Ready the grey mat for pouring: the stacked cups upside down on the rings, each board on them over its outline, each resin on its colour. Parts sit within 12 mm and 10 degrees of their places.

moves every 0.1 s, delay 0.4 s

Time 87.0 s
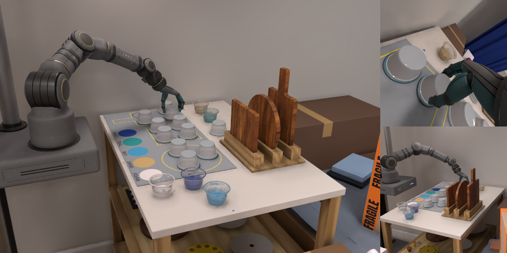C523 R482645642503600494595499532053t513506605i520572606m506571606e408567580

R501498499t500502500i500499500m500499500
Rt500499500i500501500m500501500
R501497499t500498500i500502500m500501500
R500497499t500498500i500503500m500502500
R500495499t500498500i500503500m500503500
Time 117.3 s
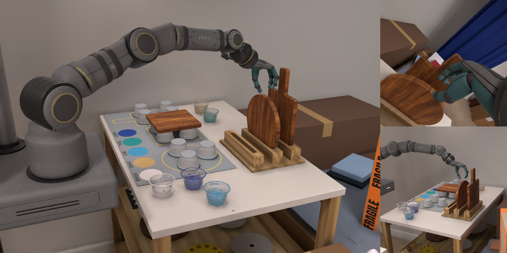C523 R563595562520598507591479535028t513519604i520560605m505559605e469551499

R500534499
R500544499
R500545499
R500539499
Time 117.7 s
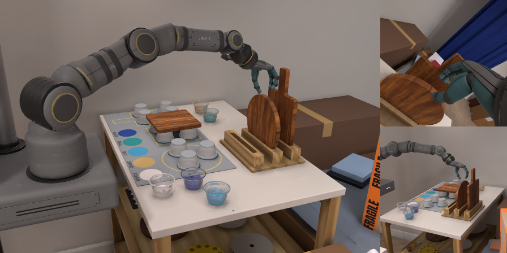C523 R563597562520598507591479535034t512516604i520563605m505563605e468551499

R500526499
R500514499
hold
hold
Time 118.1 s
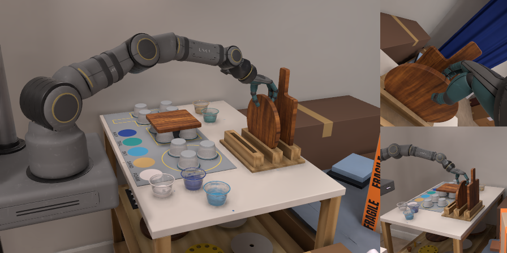C523 R563609562520598507591479535037t512514604i520565605m505564605e469555500

hold
hold
hold
hold
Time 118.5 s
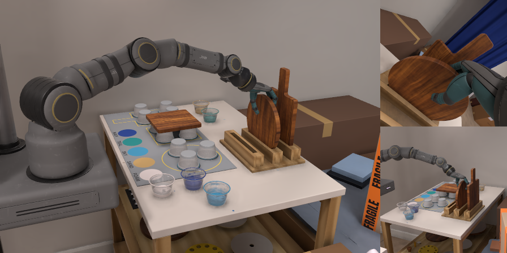C523 R563614562520598507591479535038t512514604i520565605m505564605e469558501

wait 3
Rt500506500i500495500m500495500
hold
Ri500495500m500495500
Rt500504500i500495500m500494500
Rt500504500i500495500m500495500
Ri500495500m500494500
Rt500504500i499495500m500494500
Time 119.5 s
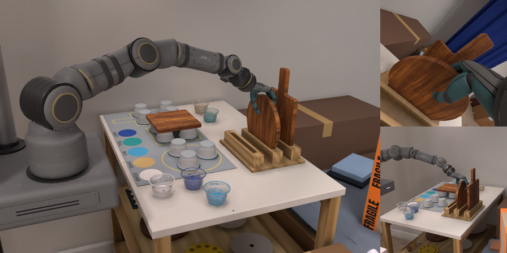C523 R563614562520598507591479535029t513519604i520561605m505560605e469558501

Rt500504500i500495500m500494500
Rt500504500i500495500m500494500
Rt500504500i500495500m500494500
Rt500499500i500494500m500499499
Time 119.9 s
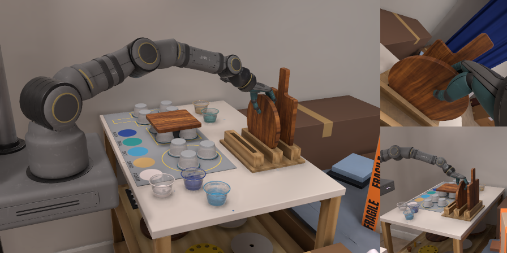C523 R563614562520598507591479535019t513523604i520555605m505554606e469558501

Rt500502500i499499500m500498499
Rt501514496i499495498m500493497
Rt503526490i498491495m499488494
R500500499t504532485i497486493m499485491
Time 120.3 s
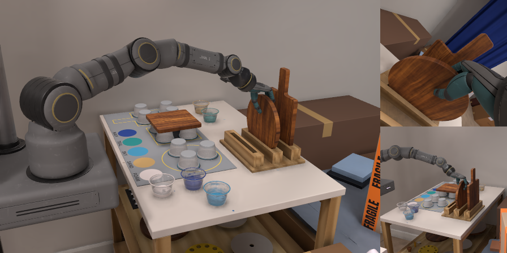C523 R563614562520598507591479535012t513525605i520550606m505549607e469558501

Rt504530486
R500492499i497485494m499484491
R500480499
R498465498500499500500
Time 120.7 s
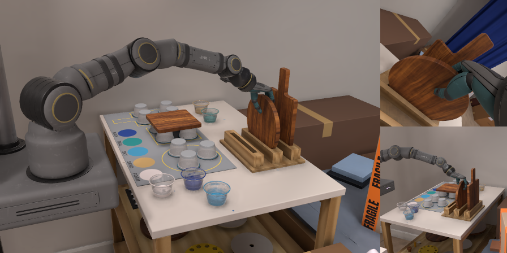C523 R563614562520598507591479535010t513527604i520549605m505549606e469558501

R494454497500497501500
R484451491499492504500
R470456484497484507500
R457463478495477510500
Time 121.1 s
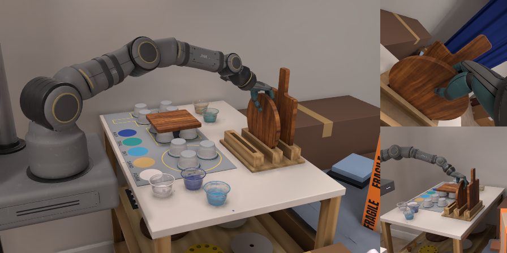C523 R563612562520598507591479535009t513527604i520549605m507549605e469557501

R448470476493472512500
R445476477491469513500
R447482480490468513500
R451489483489469513500
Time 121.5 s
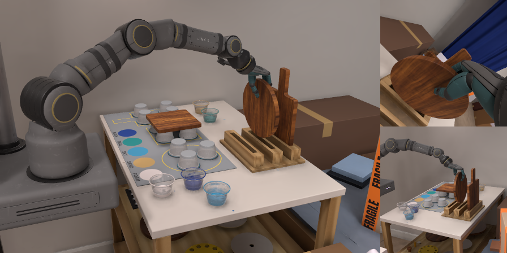C523 R559600560516598507589482541009t513527604i520549605m507548605e467545497

R456497487487469513500
R460504489486470512500
R463508491485470511500
R465511492484470510500e504507506
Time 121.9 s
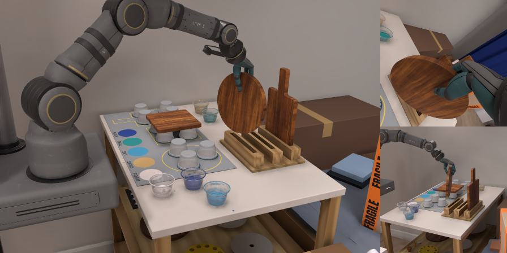C523 R541592552501600500572499570009t513527604i520548605m507548605e464529486

R466512493483470509500
R467513494483470508500
R468513494482470506500
R469513495482471505500
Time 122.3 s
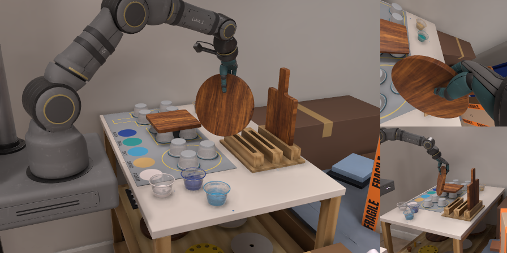C523 R529593548492598484546518587009t513527604i520548605m507548605e464527481

R470513495482471503500
R471513496482471501500
R472514496482470500500
R473514496482470498500
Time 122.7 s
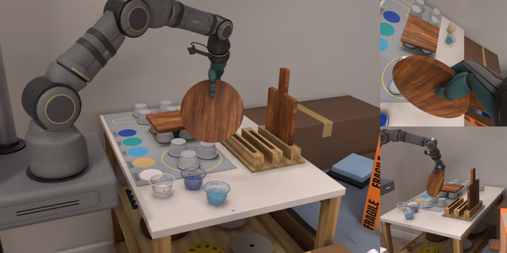C523 R520597546492594466518535592009t513527604i520548605m507548605e465529484

R474514496482470497500
R475514497483470496500
R476514497483470494500t503530485i498487494m497485492
R477515497484470493500
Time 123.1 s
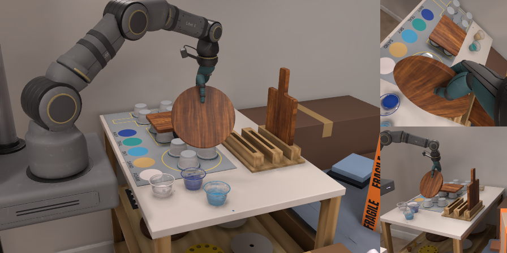C523 R510602544506584446486554583009t513526604i520548605m507548605e464532489

R478515497485470492500
R479515497486470491500
R481515497486470489500i497488495m499486493
R482515498487470488500
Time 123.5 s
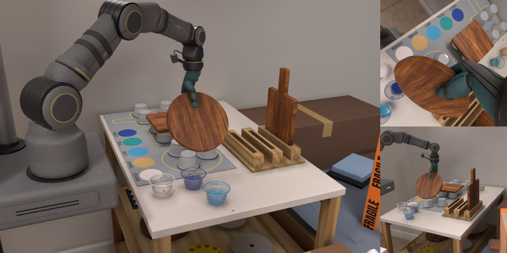C523 R503606543529573438465569564009t513526604i520548605m506548605e460532493

R483516498488470487500
R484516498490470487500m496484492
R486516497491470486500
R487516497492470486500
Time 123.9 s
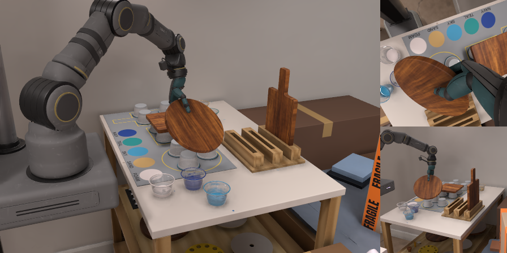C523 R498611542556559441456581540009t513526604i521548605m507548605e454531497

R489517498493470485500t504531485m499486493
R490517499494469485500
R492517499496469484500m501487494
R493517499497469484500
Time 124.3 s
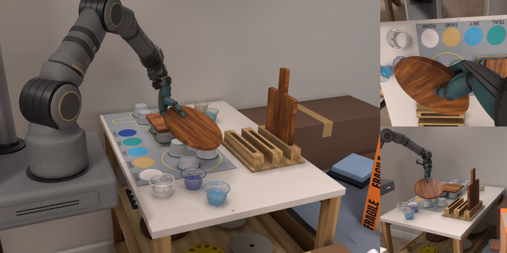C523 R494615542577545455459589519009t513526604i522548605m505548605e447529498

R495517499498469484500
R497518499500469484500
R499518500501469484500m497485493
R499517500502472486500
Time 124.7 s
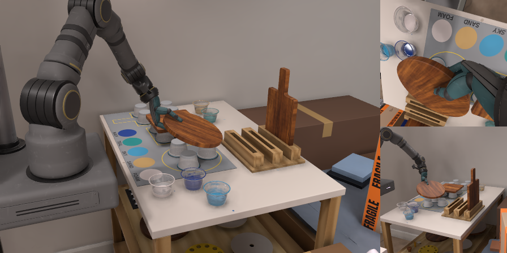C523 R492621543595527484473596500009t513526604i522548605m504548605e440527500

R500515500502475488500e477512512
R500511500502482491500
R500506500501488495500
hold
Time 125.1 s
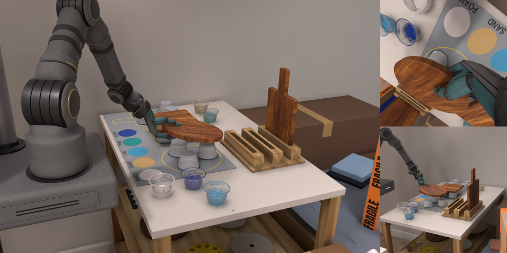C523 R491625544599512512489599494009t514526604i522548605m507548605e433528502

hold
hold
hold
hold
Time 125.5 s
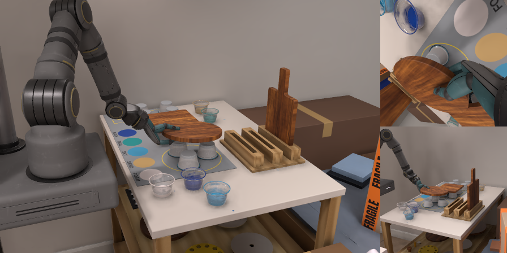C523 R491629545594501535501600495009t514526604i522548605m507548606e427531505

R501506500503501500500
R502514500505501501500
R502521500506501501500
R502525499506500501500
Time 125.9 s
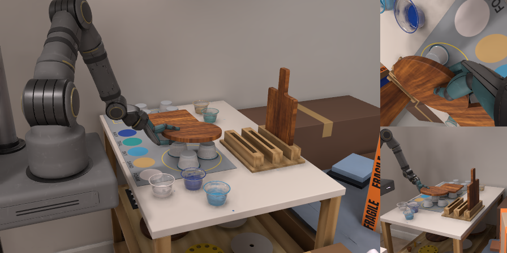C523 R490629545593501536501600495009t514526604i522548605m507548606e427531505

R501526499
R500525499
R500518499
R500510499501500500500
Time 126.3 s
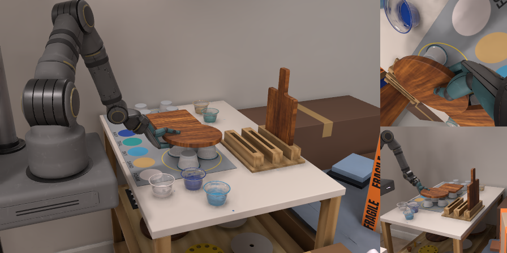C523 R491633545594500535500600499009t514526604i522548605m507548606e427534507

hold
hold
hold
hold
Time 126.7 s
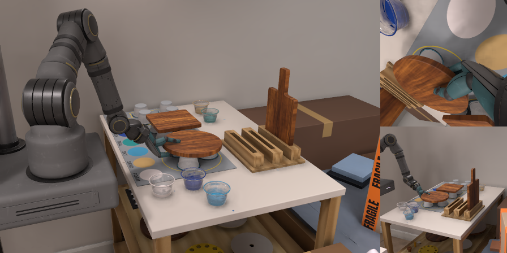C523 R491641545594500535500600502009t514526604i522548605m507548606e429540511

R501500499t501517494i498494498m498492496
Rt499500500i500499500m500499500
Rt500499500i500501500m500501500
Rt500499500i500502500m501502500
R500499499500500501500t500499500i500502500m500502500
Rt500498500i500503500m500503500
Rt500493499i500508500m499510499
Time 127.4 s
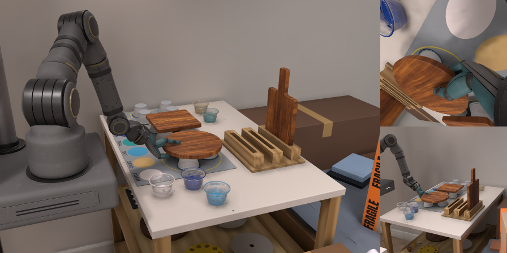C523 R491641545594500535500600502010t514525605i522548605m507548606e429541511

Rt499494499i499509500
R501500500t499497499i498507500m499507499
Rt499500500m499502500
R494500497
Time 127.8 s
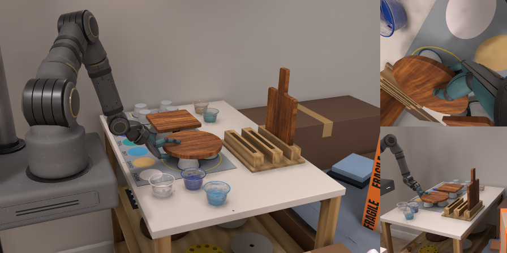C523 R491641545594500535499600502015t514523605i522551605m508551606e429541511

R481500492m499500500
R465499486
R452497481
R452487481500501500500
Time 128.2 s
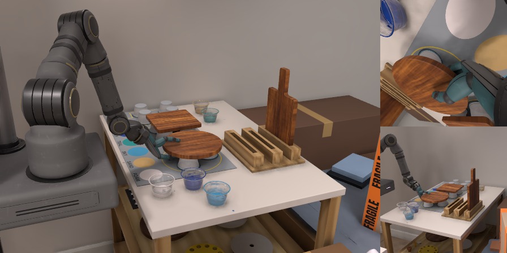C523 R491641545594500535499600502028t513518604i521559605m506560605e429541511

R465470485499503501500
R485459490498508504500
R506458493497517509500
R521465495497526515500
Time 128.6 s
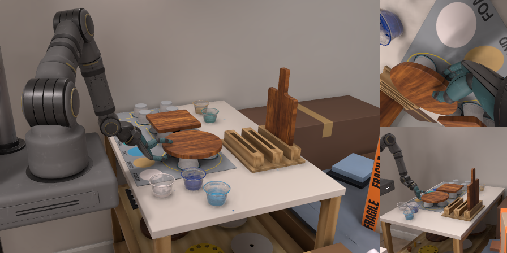C523 R482641542594501535499600502028t513519604i520559605m506560605e425539510

R532472497498533519500
R537478497500537522500
R540480497502538523500
R542481496504539524500
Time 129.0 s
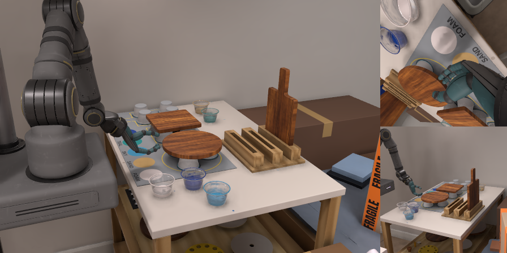C523 R475632538596504529496600501028t513519604i520559605m505560605e423529503

R543481496506539524500
R545481495508539523500
R546480495511538522500
R548479494513538521500
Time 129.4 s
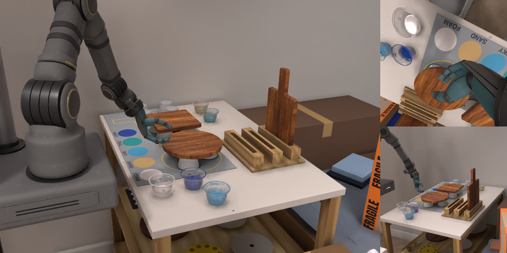C523 R483625536598521498479598503028t513519604i520559605m505560605e434524497

R549479493516538520500
R551478492518538518500
R552477492520538516500
R554476491521538514500
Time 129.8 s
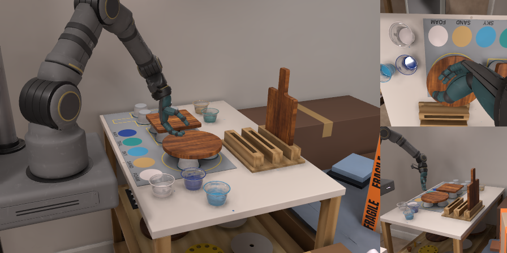C523 R496620534581545462461589521028t513519604i520559605m505560605e448525494

R555475490523538512500
R556475489524537510500
R556475488525537507500
R557474488526537505500
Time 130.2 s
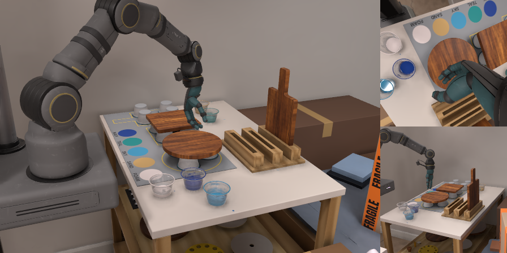C523 R512614531545569443459572556028t513519604i520559605m505560605e460529489

R557473488527537502500
R557473488527537499500
R558472487527536496500
R558472487527536494500
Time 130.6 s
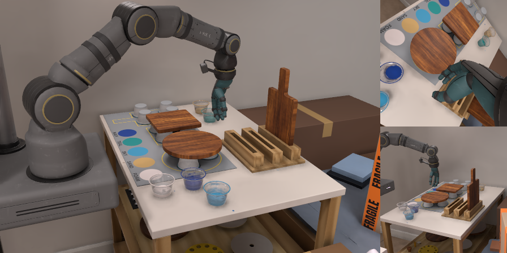C523 R526608529516584449477554581028t513519604i520559605m505560605e471534483

R559471487527536491500
R559471488526536489500
R559470488525536486500
R559470489523536483500
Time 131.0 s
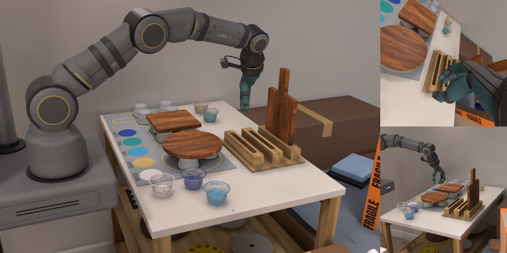C523 R542600527498596472511528595028t513519604i520559605m505560605e477536475

R560470489522536481500
R560469490520536479500
R561469490518535477500
R556471492515532477500
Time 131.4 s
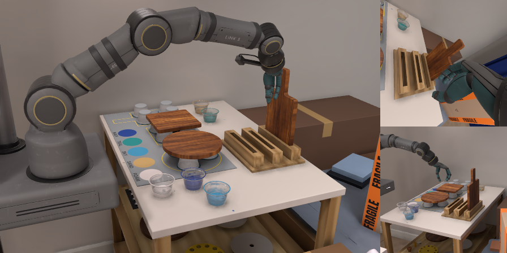C523 R563590524503600503552496585028t513519604i520559605m505560605e479536469

R548475494512527479500
R534481498508520484500
R520488500
R509493501501505494500
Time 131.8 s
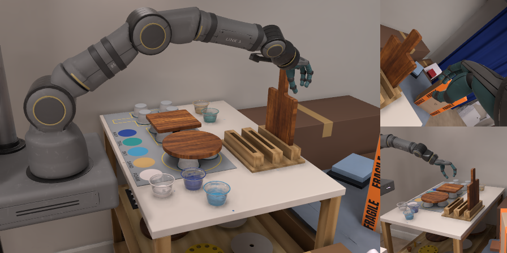C523 R582581522527594520576467556028t513519604i520559605m505560605e479535468

R503497501500502497500
hold
hold
hold
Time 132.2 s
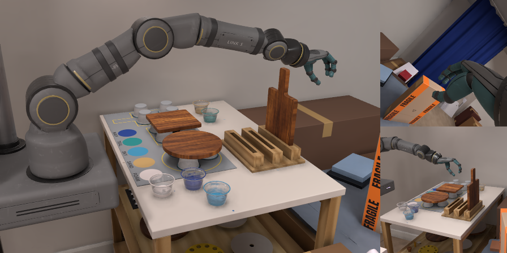C523 R596574520548585520579448531028t513519604i520559605m505560605e480540474

hold
hold
B500501500
B500508500
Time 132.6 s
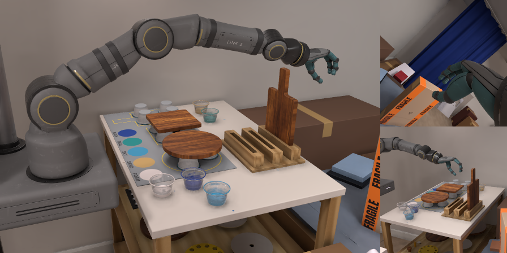C523 R597574520551584519578446530028t513519604i520559605m505560605e479541476

B500520500
B500534500
B500547500
B500556500
B500561500
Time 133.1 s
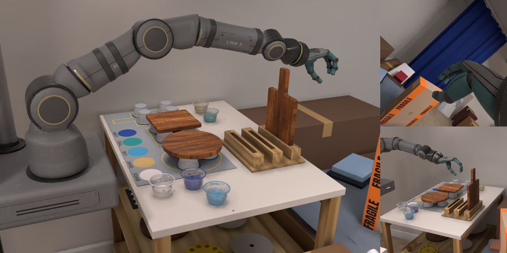C523 R596574522551584520578446530028t513519604i520559605m505560605e479541477

B500562500
B500559500
B500553500
B500543500
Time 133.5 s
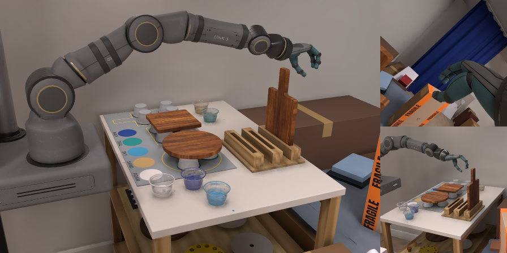C523 R590574538551584520578446530028t513519604i520559605m505560605e472541494

B500530500
B500516500
hold
hold
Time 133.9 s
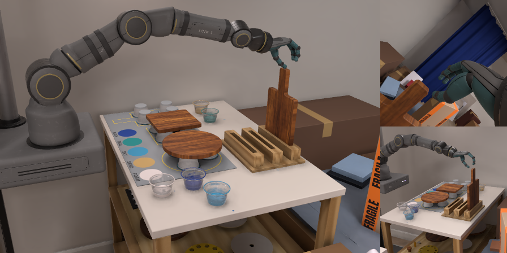C523 R580574562551584519578446530028t513519604i520559605m505560605e464541517

hold
hold
hold
hold
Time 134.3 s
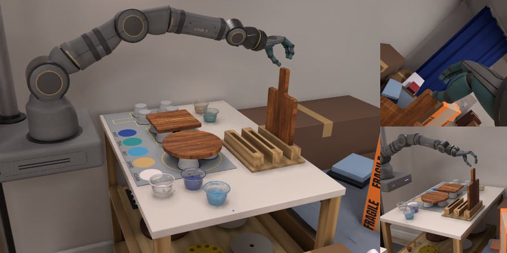C523 R578574569551584519578446530028t513519604i520559605m505560605e461541525

R500501499t500499500i500501500m500501500
R502507498499500504500t500495500i500505500m500505500
R503516498497500507500
R504529498496500510500
R504539498496500511500
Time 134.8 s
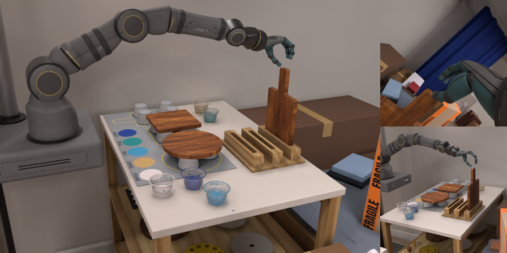C523 R578574569551584519578446530028t513519604i520559605m505560605e461541525

R503543498
R502541498
R501529498
R500516499500500501500
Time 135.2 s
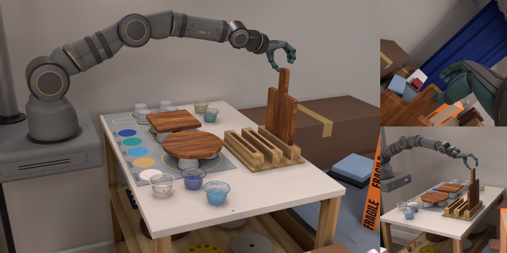C523 R578578569546587518581451531036t513515604i520564605m506564605e462544526

R500506499
hold
hold
hold
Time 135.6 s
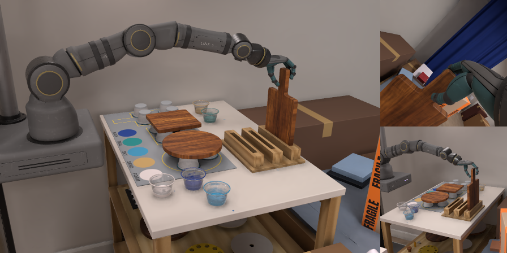C523 R579591569540590515584457532037t513514604i520564605m506565605e465551526

Rt500503500i500498500m500497500
Rt500505500i500495500m500495500
Rt500505500
Rt500504500i500496500m500495500
Rt500504500i500496500m500495500
Ri500496500m500495500
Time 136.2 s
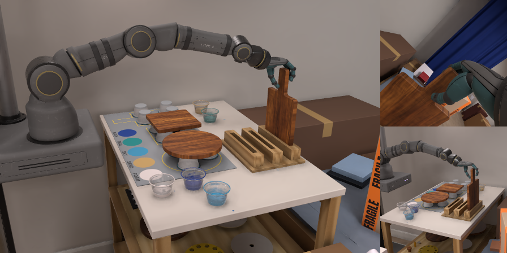C523 R579592568539591515585458532035t513515604i520564605m505563605e465552526

Rt500501500i500501500m500495500
Rt500499500m500495500
Rm500495500
Rt500499500m500495500
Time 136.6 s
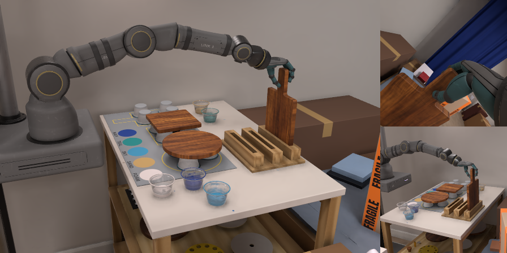C523 R579592568539591515585458532025t513520604i520558605m505557605e465552526

Rm500495500
Rm500495500
Rm500495500
Rm500495500
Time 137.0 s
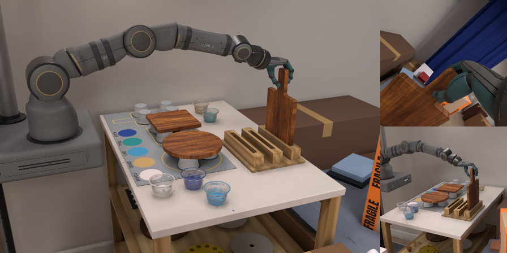C523 R579592568539591515585458532024t513519604i520560605m505552605e465552526

Rt500506499i499498500m500498499
Rt502519495i499492498m499494495
Rt503529490i498487497m499489493
Rt503530488i499487496m498486491
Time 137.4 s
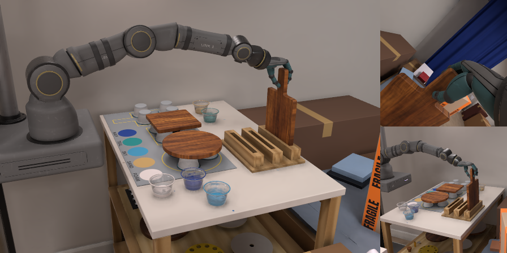C523 R579592568539591515585458532022t513519605i520560605m506546606e465552526

R500497500m498483491
R499486500t503529488i499495499
R497473499t503530488i499498500
R491457497500499500500
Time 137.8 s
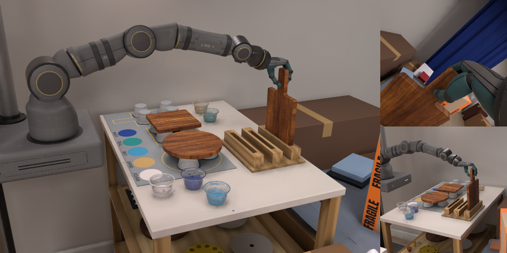C523 R579592568539591515585458532015t513523604i519554604m506547605e465552526

R483448496499498503500
R470447496496494510500m499483489
R456452497492489517500
R445460500490483521500t501526488i500495499m499482489
